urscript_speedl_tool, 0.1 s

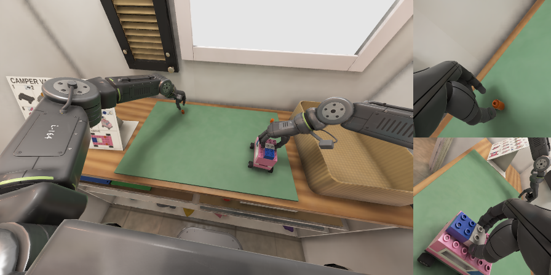R 227 406 286, -1 100 1, -96 -1 27, 26, tips 12 21 104, 19 59 105, 6 59 104, -8 36 47, -18 35 42. L -135 474 598, 0 100 0, -41 0 -91, 16, tips 12 -19 104, 13 -59 106, 5 -36 62, -9 -34 55, -18 -33 50. Base. Head 8 51. Camera 538, 0 78 62, 100 0 0

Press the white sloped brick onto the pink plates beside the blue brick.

speedl(in_tool([-0.003, -0.002, 0.036, 0.00, 0.00, 0.00]), a=5) # right
rq_move(221) # right
set_thumb([0.000, 0.000, 0.000]) # right
set_index([0.000, 0.000, 0.000]) # right
set_middle([0.000, 0.000, 0.000]) # right
set_ring([0.000, 0.000, 0.000]) # right
set_little([0.000, 0.000, 0.000]) # right
speedl(in_tool([0.000, 0.000, 0.000, 0.00, 0.00, 0.00]), a=5) # left
rq_move(203) # left
set_thumb([0.000, 0.000, 0.000]) # left
set_index([0.000, 0.000, 0.000]) # left
set_middle([0.000, 0.000, 0.000]) # left
set_ring([0.000, 0.000, 0.000]) # left
set_little([0.000, 0.000, 0.000]) # left
set_base([0.000, 0.000, 0.00])
set_head([0.00, 0.00])
